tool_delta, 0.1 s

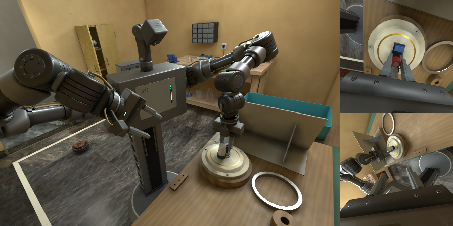R -73 259 405, 59 71 39, -59 71 -40, 56. L 211 486 563, 0 100 0, 78 0 -63, 24. Base. Camera 634, -3 48 88, 100 7 0

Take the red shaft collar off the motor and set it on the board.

R500500500 L500500498500500500476 B500500500
